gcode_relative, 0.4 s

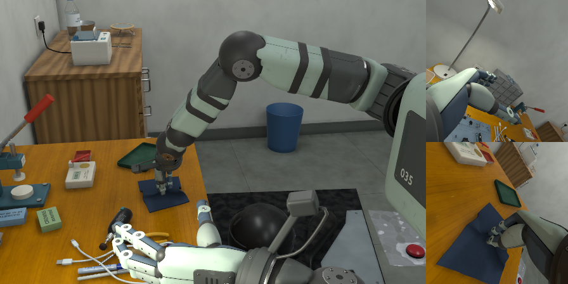R 517 -469 15, 1 -1 -100, 13 -99 1, 1, tips 12 28 106, 18 42 105, 3 43 106, -10 38 102. L 523 111 334, 32 -95 3, -95 -32 4, 81, tips 13 10 103, 18 -89 104, 3 -89 105, -11 -90 102. Camera 527 520 628, -13 -89 -44, -99 14 0

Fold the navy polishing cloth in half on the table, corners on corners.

T1 G91 G1 X0.5 Y-0.8 Z24.6 A-3.4 B-0.4 C0.0 S0.0
T2 G91 G1 X0.2 Y-0.4 Z-0.1
